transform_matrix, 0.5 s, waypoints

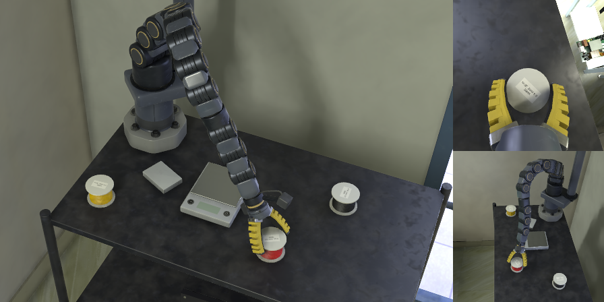R 482 117 45, 52 23 -82, 40 -92 0, 61. Camera 1449 -421 1368, -66 29 -69, 38 93 2
matrix: 0.751 0.403 0.523 0.482 0.333 -0.915 0.227 0.117 0.570 0.003 -0.821 0.045; gripper: 0.061

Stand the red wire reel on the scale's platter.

matrix: 0.617 0.658 0.433 0.444 0.542 -0.753 0.373 0.111 0.571 0.005 -0.821 0.091; gripper: 0.052
